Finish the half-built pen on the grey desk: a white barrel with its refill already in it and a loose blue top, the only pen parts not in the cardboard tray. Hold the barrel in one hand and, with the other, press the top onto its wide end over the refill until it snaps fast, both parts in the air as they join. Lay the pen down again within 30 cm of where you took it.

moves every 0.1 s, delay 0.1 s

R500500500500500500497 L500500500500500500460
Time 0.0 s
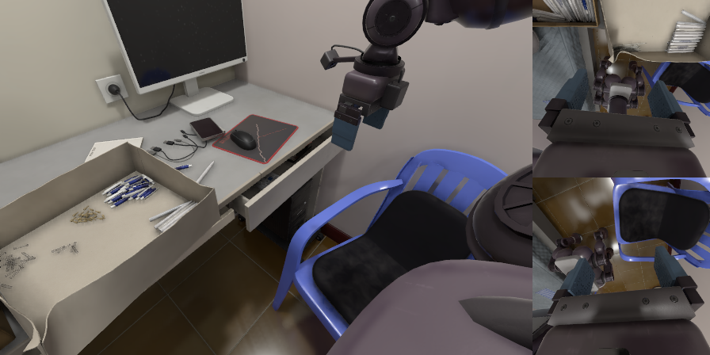C541 R542557345500600500573500568094e610473307 L418542286499600501573500568094e372509215

R497500501500499500500 L500500504501500499460
R491500504500497500489 L501500510503499497460
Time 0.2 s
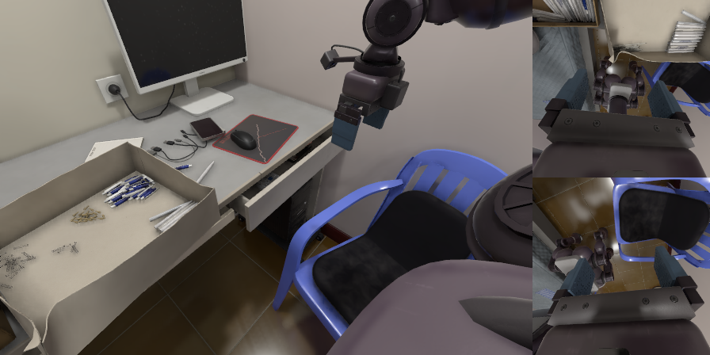C541 R541557345500600501573500568094e610473308 L418542287500600501573500568087e372509215

R481501509500493500500 L502501523507499493460
R469501514500489500480 L502501537511498489460
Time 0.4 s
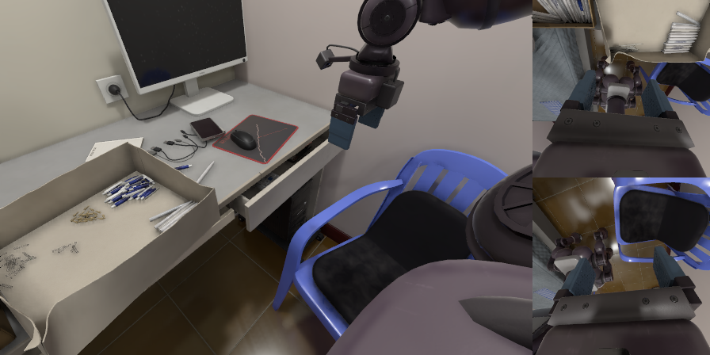C541 R538557346500600501570500571083e609476312 L418542291504600505573494568058e372511216

R458503519500485500500 L502502550515497486472
R450504523500482500500 L503503559518497483500
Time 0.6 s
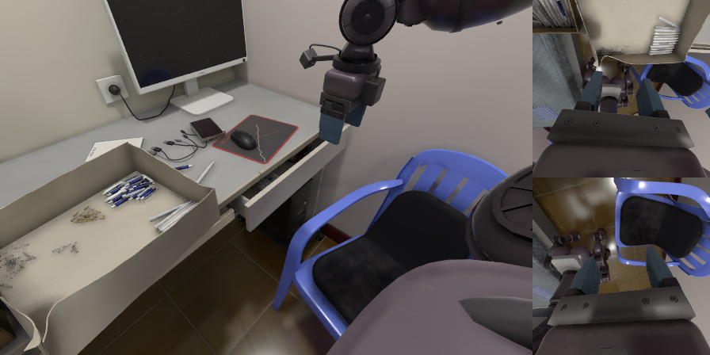C541 R530558350500600500562500578071e606482322 L419543301513598515570480568040e373514219

R449505524500481500487 L504504561519497483500
R453506521500483500500 L503505557518496484500
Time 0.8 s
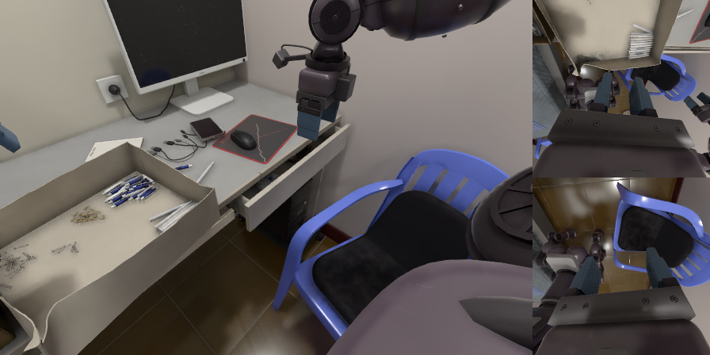C541 R519559355500600500551500586058e602495335 L420544313525593528565463566030e374520224

R457506519500485501500 L503504551516497485500e507522517
R455506519500484501488 L503505552517497484500
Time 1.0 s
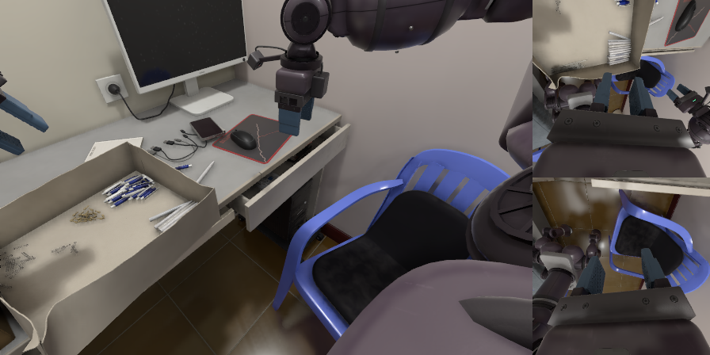C541 R510560359500600500541500591058e595508344 L420544324533586539559449563030e375525227

R450509522500482500500 L503507558518497483500
R445513524501480500491 L502511560518496483500
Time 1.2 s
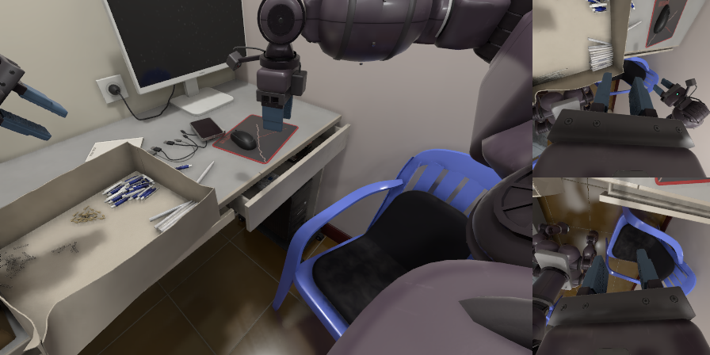C541 R500561363500600500530501596046e586521351 L421546335542576549551435556030e378531232

R442515526501479500500 L501510554517496484500
R442515525501479500500 L502507543515497487500
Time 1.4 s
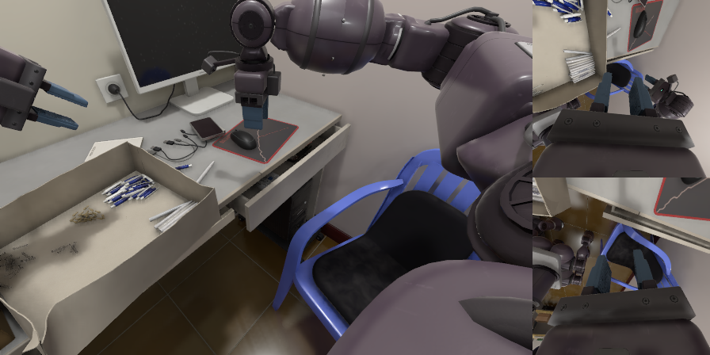C542 R489564368500600500515500599037e573531356 L421548346549564559541424549030e382537237

R441517525500479500500 L501505530511498491500
R442520526500479500500e439519506 L501504518507499495500
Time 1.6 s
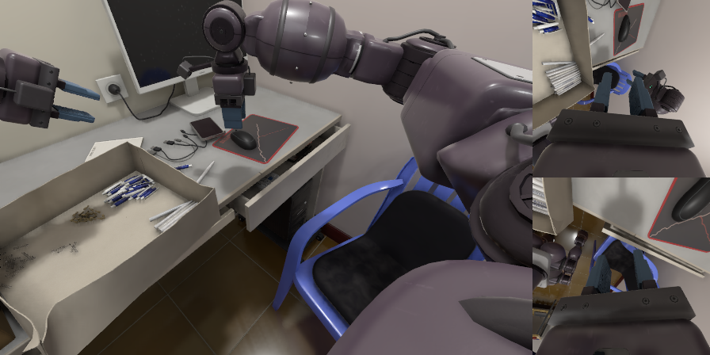C541 R476567374500600499500501600037e560537358 L421549353552556564535417543030e385542241

R442521526501479501500e440513502 L500501508503499497500
R446520525501480501500
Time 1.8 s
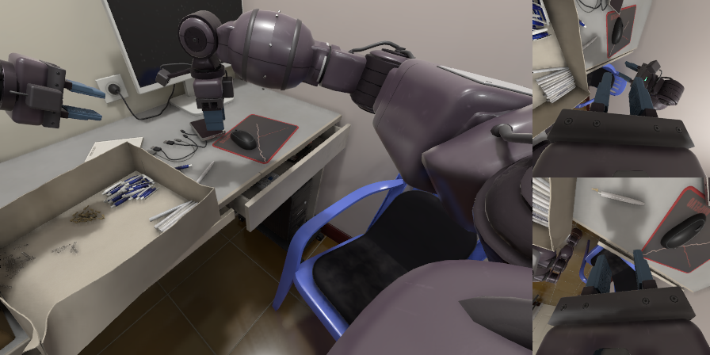C542 R464572379500600499485501599037e547540359 L421549355553553566533415541030e386543242

R454519521501483501500
R464517517501487500500
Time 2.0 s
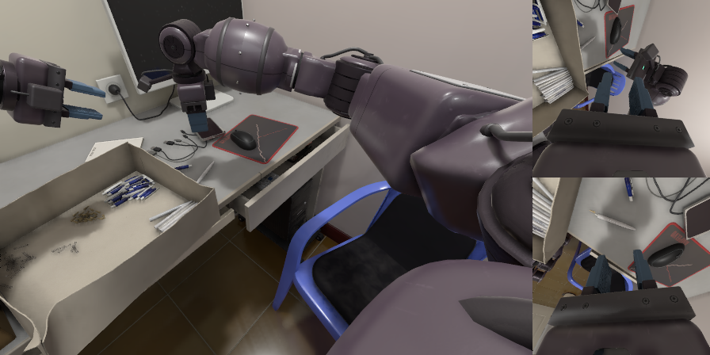C541 R454576383500600499472501596037e536542358 L421549356553553566533415541030e386543242

R476512512501491501500
R486506508501495501500 L501499500
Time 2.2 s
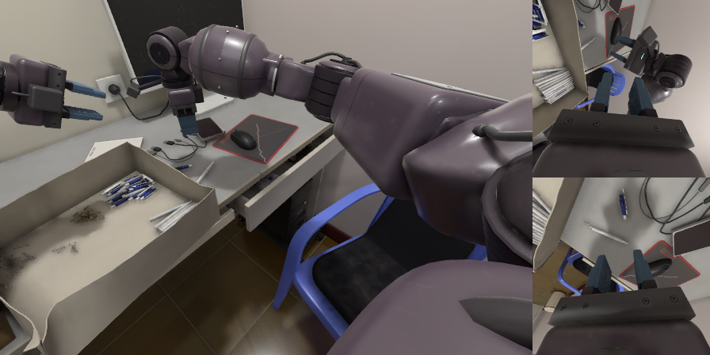C541 R449578386501600499466501594037e529543357 L421549356553553566533415541030e386543242

hold
hold
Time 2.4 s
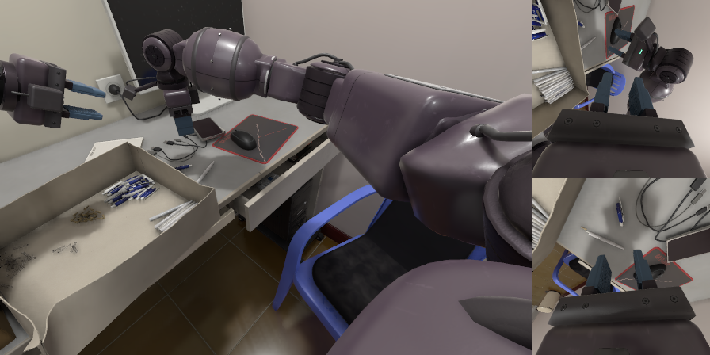C541 R447579387500600500464500593037e527543357 L422549356553553566533415541030e386543242

hold
hold
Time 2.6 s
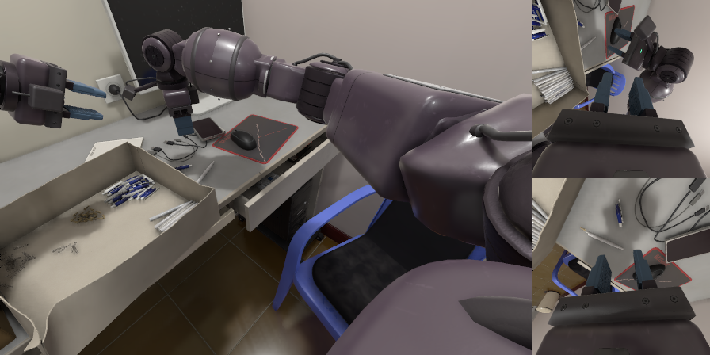C541 R447579387500600500464500593037e528543357 L422549356553553566533415541030e386543242

R500500500 L500500500
hold
R497503499 L498498497
R493506498500500500495 L495495494
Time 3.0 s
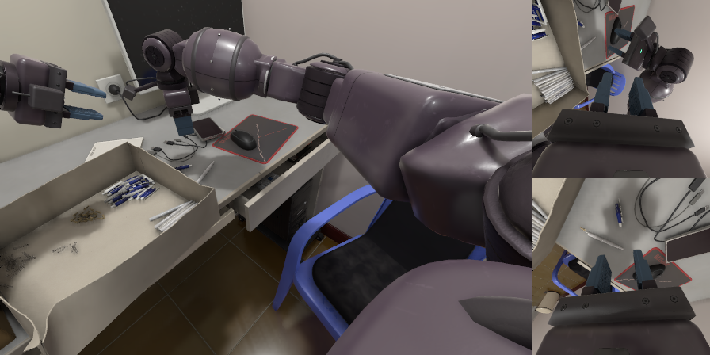C541 R447579387500600500464500593037e528543357 L422549356553553566533415541030e386543241

R485514496 L493492492
R478522494500501500489 L493492492
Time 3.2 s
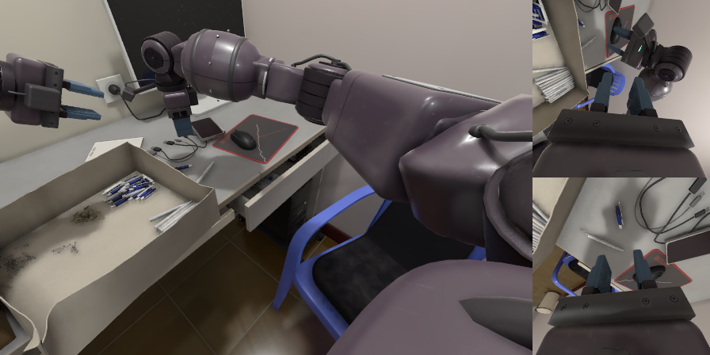C541 R445581386500600500464500593037e525544356 L420548354553553566533415541030e385543240

R474534492500502500500 L496495494
R474542492 L498498498
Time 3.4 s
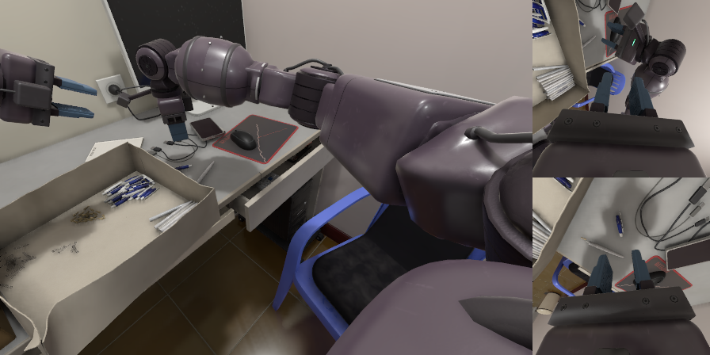C541 R440586385500600500465500594026e520547354 L419547353553553566533415541030e384542239

R481544494
R488540496
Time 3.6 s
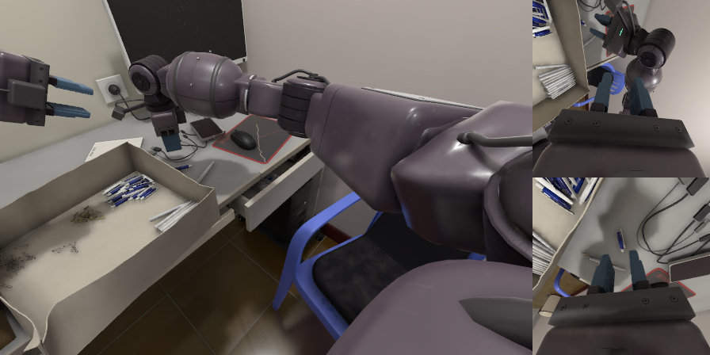C541 R435595383500600500466500594026e515552351 L419546352553553566533415542030e384542239

R495529498
R498519499
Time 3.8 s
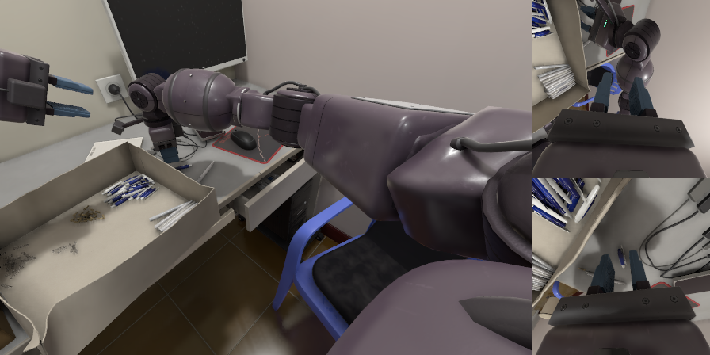C541 R433603382500600500466500594026e513555350 L419546352553553566533415541030e384542239

R499509500
hold
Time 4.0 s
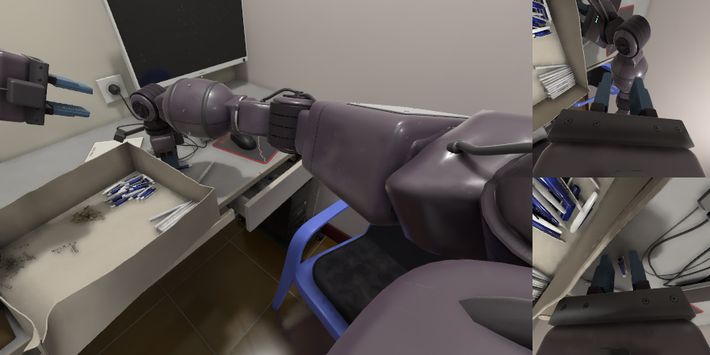C541 R433606382500600500466500594026e513556349 L419546352553553566533415541030e384542239

R500500500
hold
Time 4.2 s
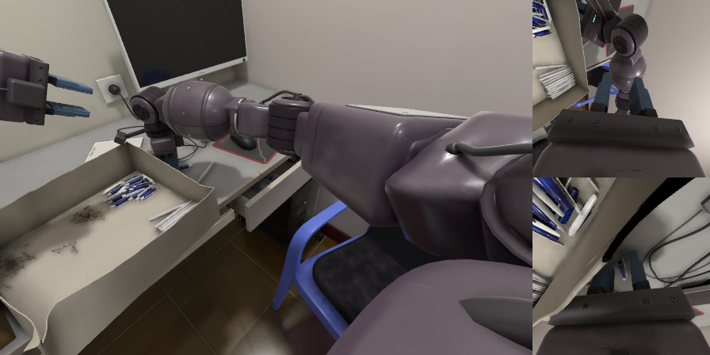C541 R433607382500600500466500594026e513556349 L419546352553553566533415541030e384542239

R500500500500501500496
R498501500
R497503499500500500500
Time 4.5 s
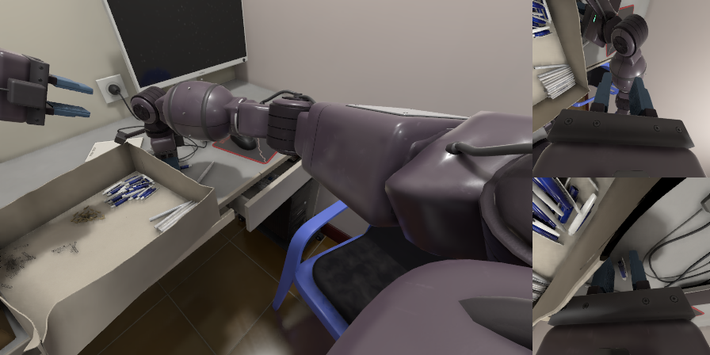C541 R433607382500600500467500594026e512556349 L419546352553553566533415541030e384542239

R496504498
R497504498
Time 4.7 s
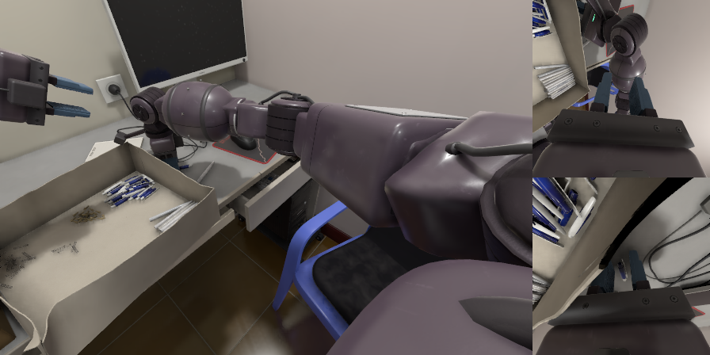C541 R432608382500600500467500594022e512556348 L419546352553553566533415541030e384542239

R498504499
R499505500
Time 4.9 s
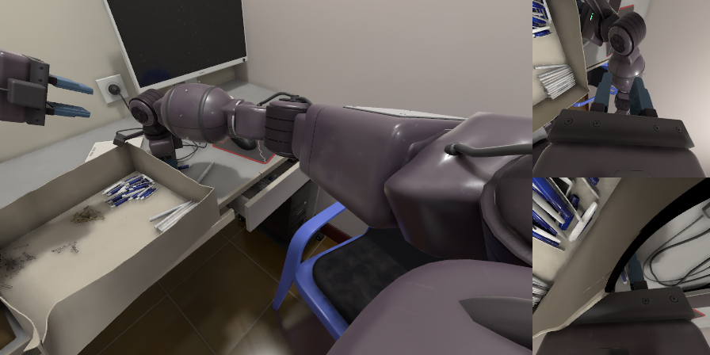C541 R432608382500600500466500594022e511556348 L419546352553553566533415541030e384542239

R500506499e499499500
R500507499
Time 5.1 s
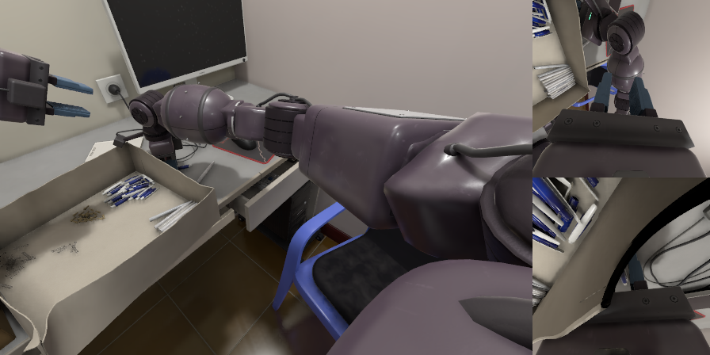C541 R431609382500600500466500594022e511557348 L419546352553553566533415541030e384542239

R500506500
R500500500
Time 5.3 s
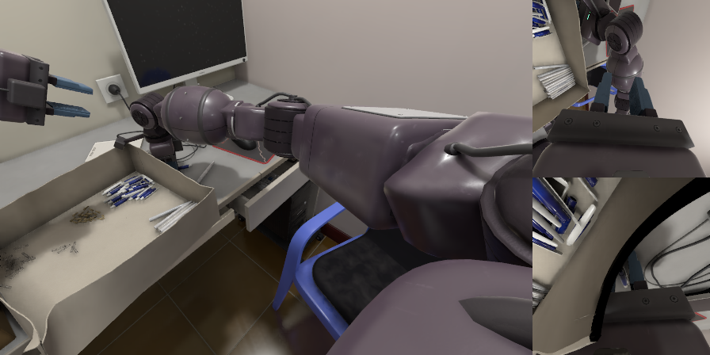C541 R431610382500600500466500594022e511556348 L419546352553553566533415541030e384542239

hold
hold
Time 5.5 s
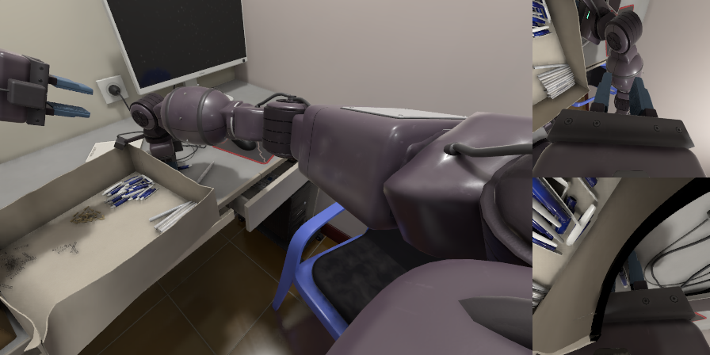C541 R431610382500600500466500594022e511556348 L419547352553553566533415542030e384543239

hold
hold
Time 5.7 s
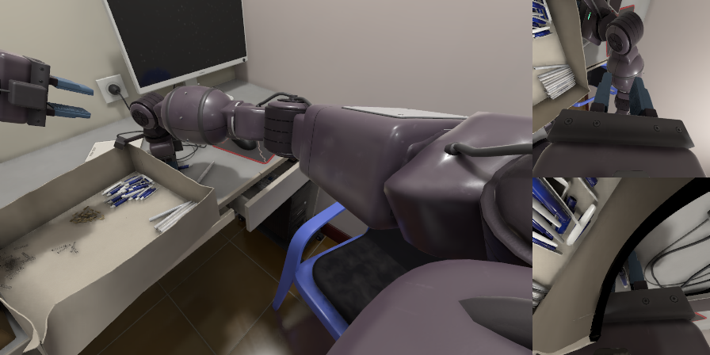C541 R431610382500600500466500594022e511556348 L419546352553553566533415541030e384542239

hold
R500500500500500500478
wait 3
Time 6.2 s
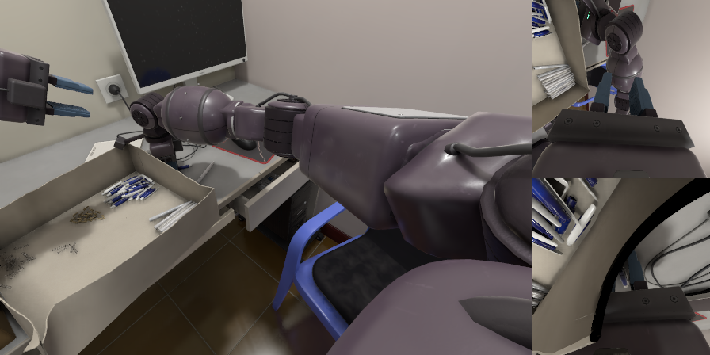C541 R431610382500600500466500594022e511556348 L419546352553553566533415541030e384542239

hold
hold
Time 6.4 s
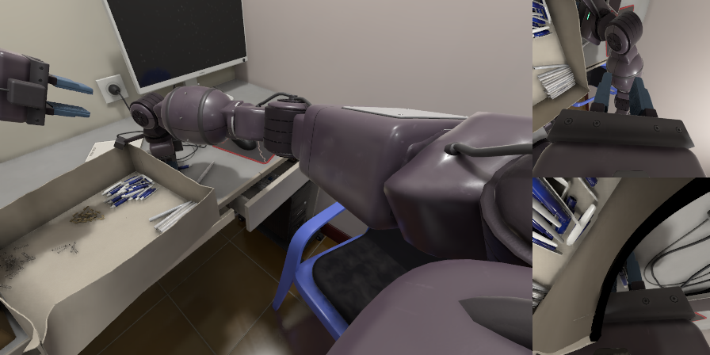C541 R431610382500600500466500594010e511556348 L419546352553553566533415541030e384542239

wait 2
R500500500500500500512
hold
R500499500
hold
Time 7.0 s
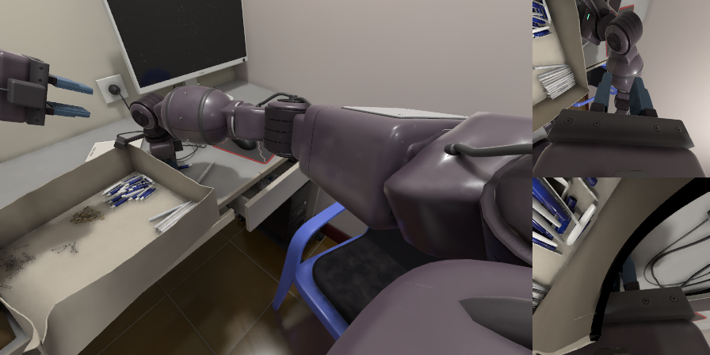C541 R431610382500600500466500594009e511556348 L419546352553553566533415541030e384542239

hold
hold
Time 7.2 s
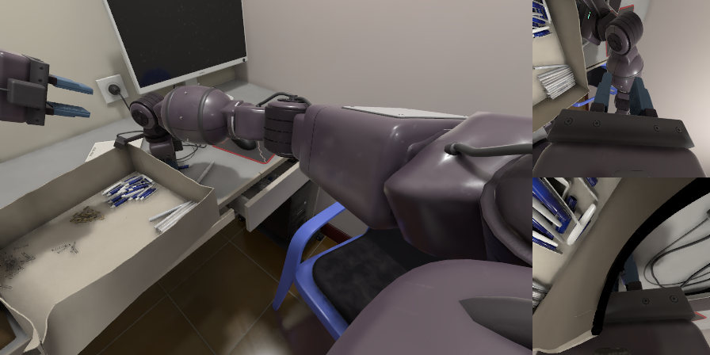C541 R431610382500600500466500594021e511556348 L419546352553553566533415541030e384542239

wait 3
R501499500
R502499501
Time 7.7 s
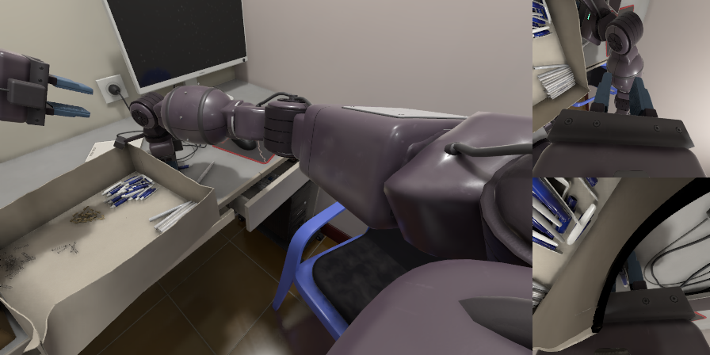C541 R431610382500600500466500594021e511556348 L419546352553553566533415541030e384542239

R504500502
R505500501
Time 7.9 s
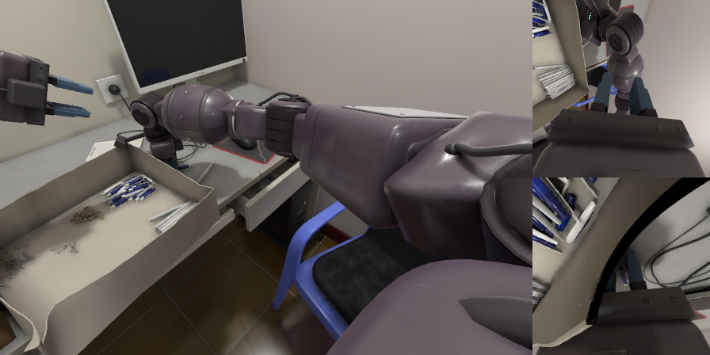C541 R432610382500600500466500594021e512556349 L419546352553553566533415541030e384542239

R506500501
R505501501
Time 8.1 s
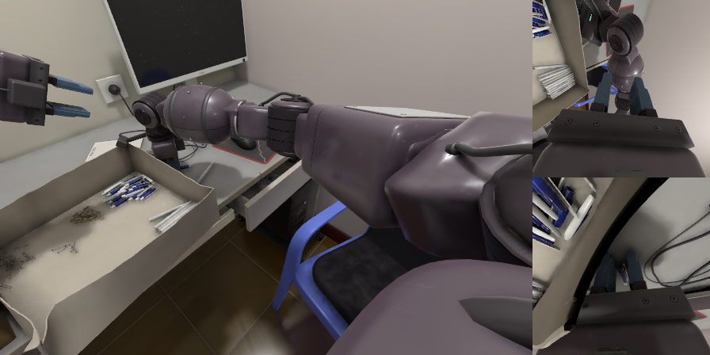C541 R433609382500600500466500594021e513556349 L419546352553553566533415541030e384542239

R503503501
R500505500
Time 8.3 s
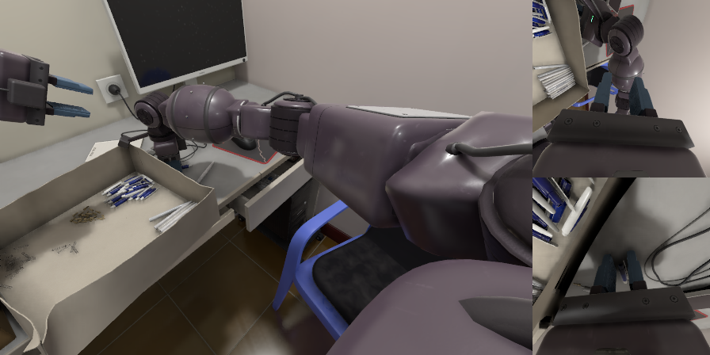C541 R434610382500600500466500594021e514557349 L419546352553553566533415541030e384542239

R500505500
R500500500
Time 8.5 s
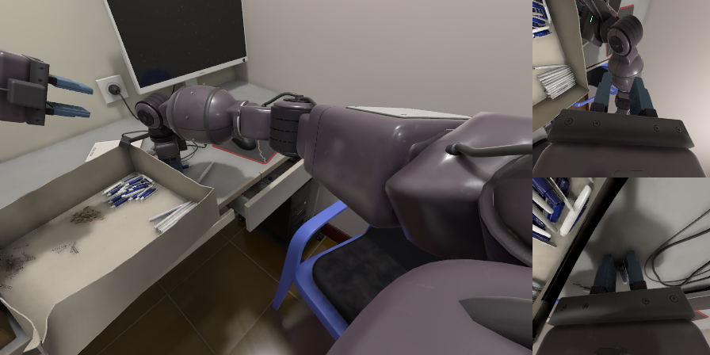C541 R434610383500600500466500594021e514557349 L419546352553553566533415541030e384542239

hold
hold
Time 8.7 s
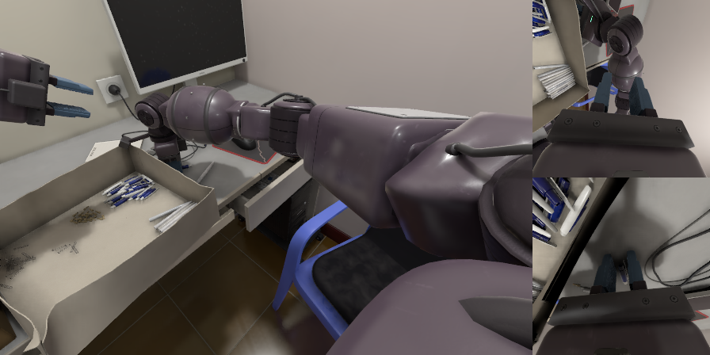C541 R434610382500600500466500594021e514557349 L419547352553553566533415542030e384543239

hold
hold
